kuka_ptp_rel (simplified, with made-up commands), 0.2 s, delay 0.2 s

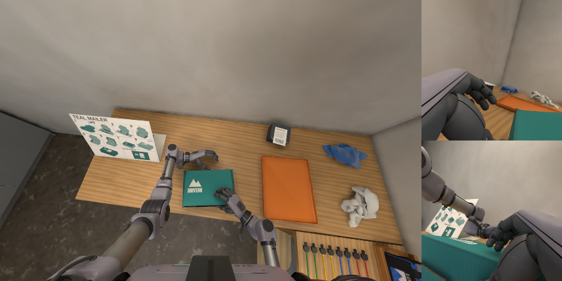R joints -46 -1 116 95 -47 -75, 194 -36 911, 23 74 -63, 80 22 56, 54, tips 16 9 125, 23 77 125, 5 80 125, -14 82 122, -36 83 109. L joints 14 -2 57 84 -86 -57, 383 -11 880, -46 -77 -44, -63 63 -45, 55, tips 14 -12 124, 24 -82 125, 5 -82 126, -14 -82 121, -35 -82 110. Torso joints 598. Base. Head 0 69. Camera 216 0 1685, 36 0 -93, 0 -100 0

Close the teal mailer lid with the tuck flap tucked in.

R: PTP_REL {A1 -0.37, A2 -1.09, A3 1.15, A4 -4.58, A5 -0.77, A6 4.27}
R: GRIP(33.9)
R: SET_thumb({thumb_x -0.3, thumb_y -5.4, thumb_z 1.3})
R: SET_index({index_x 0.3, index_y 2.5, index_z 1.2})
R: SET_ring({ring_x -0.1, ring_y 2.4, ring_z 0.0})
L: PTP_REL {A1 -0.02, A2 -0.02, A3 0.05, A4 -0.02, A5 0.01, A6 0.04}
L: GRIP(61.6)
